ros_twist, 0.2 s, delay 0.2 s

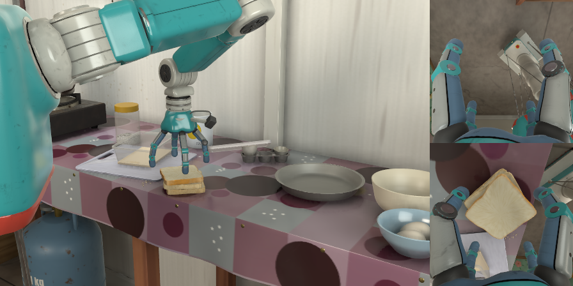R 412 -446 68, 0 1 -100, -10 99 1, 116, tips 0 -65 124, 65 0 123, 0 65 123, -65 0 123. L 418 -32 299, 0 0 -100, 0 -100 0, 126, tips 0 73 123, 73 0 123, 0 -73 123, -73 0 123. Camera -739 -350 456, 95 -15 -29, -16 -99 -1

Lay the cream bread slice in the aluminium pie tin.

right_twist: {linear: {x: -0.005, y: 0.000, z: -0.063}, angular: {x: 0.00, y: 0.00, z: 0.00}}
right_gripper: {position: 0.117}
right_thumb: {thumb_x: 0.000, thumb_y: 0.000, thumb_z: 0.000}
right_index: {index_x: 0.000, index_y: 0.000, index_z: 0.000}
right_middle: {middle_x: 0.000, middle_y: 0.000, middle_z: 0.000}
right_ring: {ring_x: 0.000, ring_y: 0.000, ring_z: 0.000}
left_twist: {linear: {x: 0.000, y: 0.000, z: 0.000}, angular: {x: 0.00, y: 0.00, z: 0.00}}
left_gripper: {position: 0.126}
left_thumb: {thumb_x: 0.000, thumb_y: 0.000, thumb_z: 0.000}
left_index: {index_x: 0.000, index_y: 0.000, index_z: 0.000}
left_middle: {middle_x: 0.000, middle_y: 0.000, middle_z: 0.000}
left_ring: {ring_x: 0.000, ring_y: 0.000, ring_z: 0.000}
